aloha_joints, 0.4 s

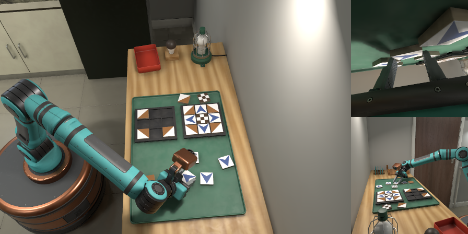R joints 33 22 88 56 73 -103, 845 -301 886, 51 61 -60, -76 64 0, 49. Camera 843 -811 1935, -3 61 -80, 100 1 -3
[0.579, 0.388, 1.538, 0.982, 1.266, -1.792, 0.45]

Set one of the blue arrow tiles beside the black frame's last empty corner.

[0.575, 0.368, 1.538, 0.983, 1.263, -1.768, 0.39]
